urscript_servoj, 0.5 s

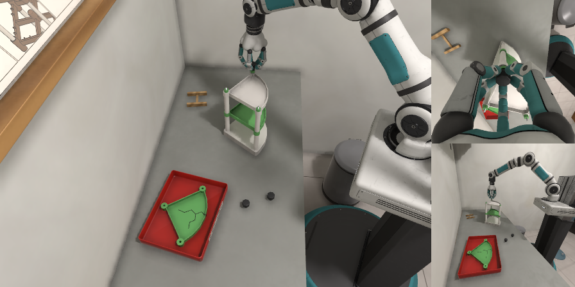R joints 21 43 75 0 62 -154, 664 -230 297, 0 0 -100, -68 73 0, 25, tips 0 -20 146, 19 -6 146, 12 17 146, -12 17 146, -19 -6 146. Torso joints 706. Base. Camera 233 787 1110, 34 -54 -77, -88 -48 -5
servoj([0.3631, 0.7509, 1.3062, -0.0038, 1.0851, -2.6861])
rq_move(215)
set_thumb([0.000, -0.020, 0.146])
set_index([0.019, -0.006, 0.146])
set_middle([0.012, 0.017, 0.146])
set_ring([-0.012, 0.017, 0.146])
set_little([-0.019, -0.006, 0.146])
set_torso([0.706])
set_base([0.000, 0.000, 0.0000])

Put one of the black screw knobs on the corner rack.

servoj([0.3635, 0.7587, 1.3048, -0.0017, 1.0831, -2.1229])
rq_move(239)
set_thumb([0.000, -0.013, 0.142])
set_index([0.010, -0.004, 0.141])
set_middle([0.004, 0.006, 0.139])
set_ring([-0.007, 0.009, 0.141])
set_little([-0.007, -0.003, 0.140])
